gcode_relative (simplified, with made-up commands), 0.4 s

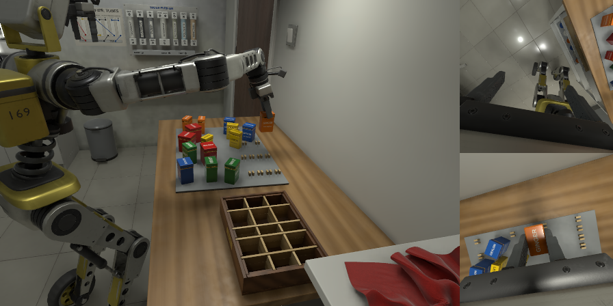R 566 -469 190, 24 -25 -94, -72 -70 0, 31. L 325 240 411, 0 0 -100, 0 -100 0, 110. Base. Camera -294 -850 507, 75 47 -47, 55 -83 4

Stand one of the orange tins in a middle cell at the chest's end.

T1 G91 G1 X-88.1 Y-76.2 Z0.4 A-0.1 B-0.1 C0.3 S0.0
